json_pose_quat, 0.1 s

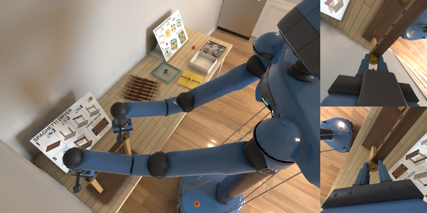R 634 113 286, 0 0 -100, 89 45 0, 27. L 714 361 286, 0 0 -100, -99 -15 0, 27. Base. Camera 356 560 1234, 13 -58 -81, -96 -26 4
{"right": {"position": [0.634, 0.113, 0.286], "rotation": [0.000, -0.525, -0.851, 0.003], "gripper": 0.027}, "left": {"position": [0.714, 0.361, 0.286], "rotation": [0.001, 0.759, -0.651, 0.001], "gripper": 0.027}, "base": [0.000, 0.000, 0.000]}

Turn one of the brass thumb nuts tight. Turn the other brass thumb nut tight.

{"right": {"rotation": [-0.001, -0.555, -0.832, 0.001], "gripper": 0.022}, "left": {"position": [0.714, 0.361, 0.287], "gripper": 0.021}}
